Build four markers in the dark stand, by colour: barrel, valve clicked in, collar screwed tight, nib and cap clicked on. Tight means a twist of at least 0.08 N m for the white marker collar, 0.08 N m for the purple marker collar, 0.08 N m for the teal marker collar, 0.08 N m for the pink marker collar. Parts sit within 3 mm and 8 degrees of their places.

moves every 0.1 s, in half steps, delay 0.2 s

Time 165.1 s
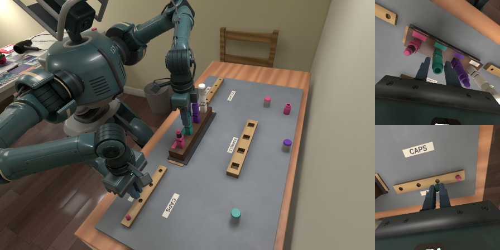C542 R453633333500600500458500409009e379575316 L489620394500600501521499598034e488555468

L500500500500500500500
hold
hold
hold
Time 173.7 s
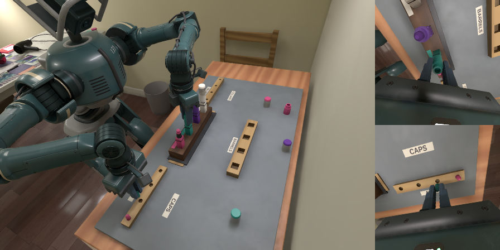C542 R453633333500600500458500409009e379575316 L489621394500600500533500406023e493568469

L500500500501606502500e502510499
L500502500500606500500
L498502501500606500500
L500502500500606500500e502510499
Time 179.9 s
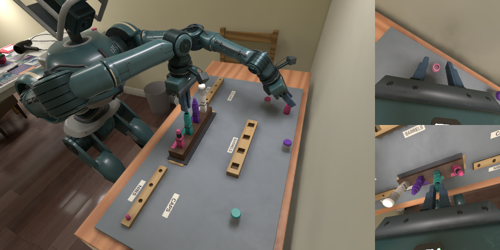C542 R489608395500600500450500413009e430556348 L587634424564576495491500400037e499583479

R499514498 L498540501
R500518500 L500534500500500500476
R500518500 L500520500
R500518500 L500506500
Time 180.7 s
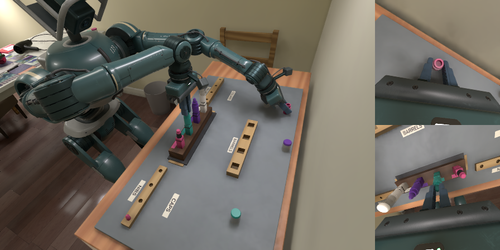C542 R489612395501600500450500413010e430558347 L587642424564576495491500400023e499588479

R499516498 L502490499
R499504498 L502478499
R500492500e498490505 L502474499
R500482500 L502474499e499480498
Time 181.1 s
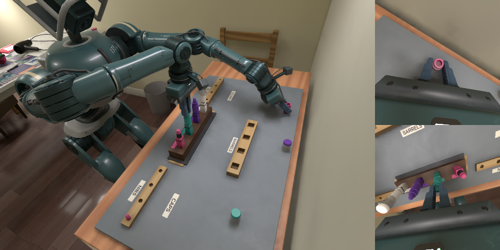C542 R489612395501600500450500413010e430558347 L587641424564576495491500400023e499587479

L500484500
R500492500
L500502500
hold
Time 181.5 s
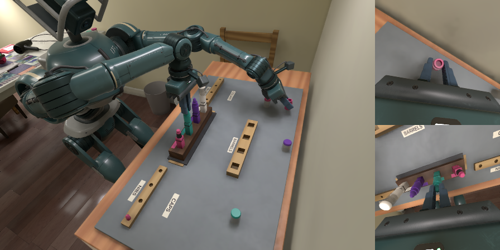C542 R489610395500600500450500413010e430556348 L587637423564576495491500400023e499584479

hold
hold
R500506500
R500512500
R500516500
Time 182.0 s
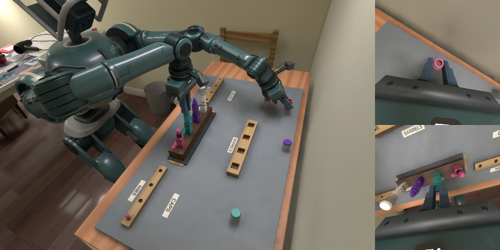C542 R489610395500600500450500413010e430556348 L587637424564576495491500400023e499584479

R498514501500500500513
R498508501
hold
R499504498
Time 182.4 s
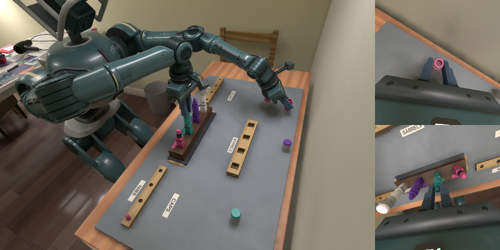C542 R489612395500600500450500413019e430557348 L587637424564576495491500400023e499584479

L497500499
L483494492
R500502500 L466488485500502500500
R500488500 L443480476500504500500
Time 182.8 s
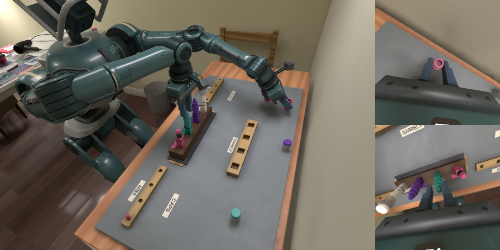C542 R489612395500600500450500413023e430557348 L586636423564576495491500400023e499583480

R499472498500500500505 L422472466500506500500
R495460489 L409468461501508502500
R487462477500502500500 L405466458501508502500
R474476455 L405468458501506502500
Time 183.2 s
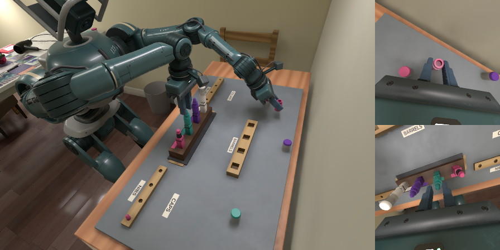C542 R488607394500600500450500413028e429555348 L571631416564576492487500401023e499576486

R462496432500502500500 L405468458500506500500e492462497
R453516418500502500500 L403468457500508500500e490462493
R450528417501504502500 L403468457501508502500e489466485
R453536418 L405468458501508502500
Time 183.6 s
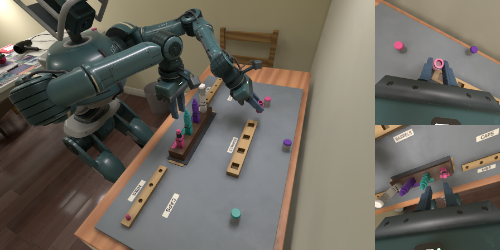C542 R481606381501600500449500414028e419555338 L550624407564576488482500402023e498568486

R452538416 L405466458500506500500
R453538418500502500500 L405466458500506500500
R453538418500504500500 L405466458500508500500
R453540418e430526464 L405468458501508502500
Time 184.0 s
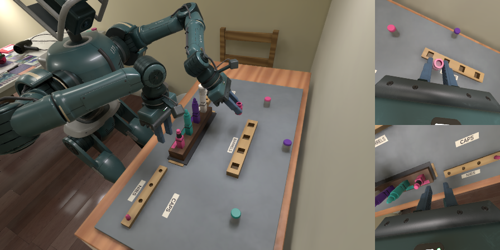C542 R471614363500600500447500415028e405562326 L530616398563576485477500403023e495562481

R453540418498502501500e431524470 L405468458501508502500
R450538417498504501500 L405468458500506500500
R451538419 L406468460500506500500e469470453
R453538418500502500500 L405468458500508500500
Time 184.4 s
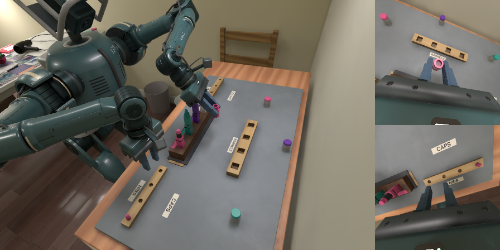C542 R461622346500600500445500416028e390568319 L509610390562576482472500404023e491557472

R453538418500502500500 L405472458500508500500
R456536424500504500500 L414500463500506500500
R461534430 L428524468500506500500
R472528449 L455538479
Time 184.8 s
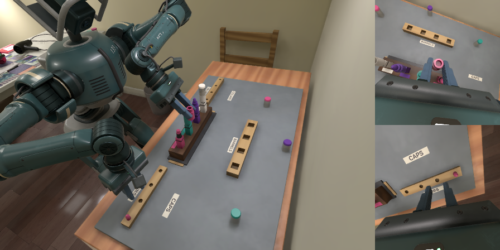C542 R451630328500600500443500418028e377575316 L489605381561576479467500406023e484553462

R483522468 L478536490
R492512488 L495524498
R498504496 L500510500
hold
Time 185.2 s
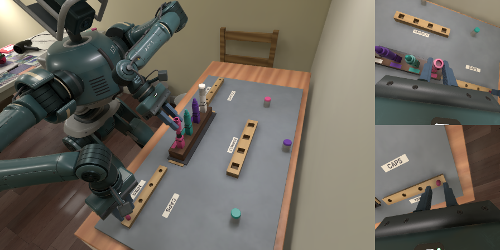C542 R447635321500600500443500418028e372578316 L483612378561576478465501406023e482555457

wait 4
L501500502
hold
hold
hold
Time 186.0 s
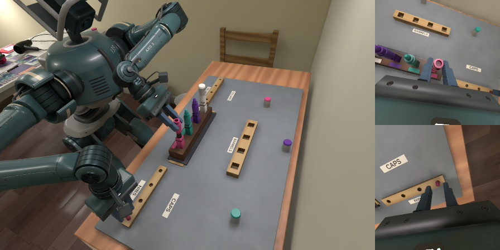C542 R447635321500600500443500418028e372578316 L483612378561576478465500406023e482556457

R500508500500500500495 L500508500
R498516501 L499514498
R498522501 L499518498
R500520500 L500514500
R500520500 L500514500
